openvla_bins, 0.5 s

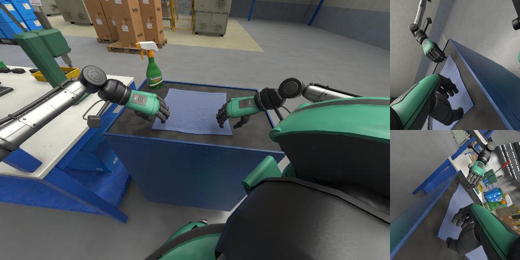R 131 -18 504, -8 46 88, -99 -14 -2, 36, tips 15 22 124, 21 73 125, 4 72 125, -12 73 122, -27 75 109. L -149 -40 502, 5 33 94, -100 -5 7, 35, tips 14 -22 124, 21 -72 125, 4 -72 125, -12 -73 122, -27 -75 109. Camera 385, 5 -69 -72

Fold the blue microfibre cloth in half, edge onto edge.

121 144 141 130 130 127 95 128 128 128 128 128 128 128 128 128 128 128 128 128 128 128 136 144 144 128 129 129 93 128 128 128 128 128 128 128 128 128 128 128 128 128 128 128
